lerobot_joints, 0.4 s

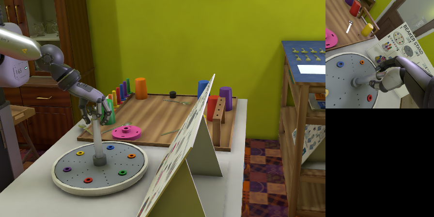R joints 152 51 11 100 -69 -30 17, 539 -299 955, -1 0 -100, 99 13 -1, 28, tips 13 19 104, 20 60 106, 5 60 105, -8 34 55. Torso joints 724. Base. Camera 944 -1129 1336, -23 90 -37, 97 23 -4
{"j1.pos": 152.3, "j2.pos": 51.5, "j3.pos": 10.9, "j4.pos": 100.3, "j5.pos": -69.1, "j6.pos": -29.5, "j7.pos": 17.0, "grip.pos": 35, "thumb_x.pos": 12.7, "thumb_y.pos": 18.8, "thumb_z.pos": 104.2, "index_x.pos": 19.9, "index_y.pos": 59.9, "index_z.pos": 105.7, "middle_x.pos": 5.2, "middle_y.pos": 59.6, "middle_z.pos": 104.9, "ring_x.pos": -8.4, "ring_y.pos": 33.6, "ring_z.pos": 55.1, "t1.pos": 723.7, "forward.pos": 0.0, "left.pos": 0.0, "turn_left.pos": 0.0}

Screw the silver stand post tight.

{"j1.pos": 126.3, "j2.pos": 60.6, "j3.pos": 42.7, "j4.pos": 75.8, "j5.pos": -37.0, "j6.pos": -60.4, "j7.pos": -63.3, "grip.pos": 35, "thumb_x.pos": 12.2, "thumb_y.pos": 18.3, "thumb_z.pos": 104.3, "index_x.pos": 20.1, "index_y.pos": 60.4, "index_z.pos": 105.7, "middle_x.pos": 5.2, "middle_y.pos": 59.3, "middle_z.pos": 104.9, "ring_x.pos": -8.4, "ring_y.pos": 33.6, "ring_z.pos": 55.2, "t1.pos": 723.7, "forward.pos": 0.0, "left.pos": 0.0, "turn_left.pos": 0.0}
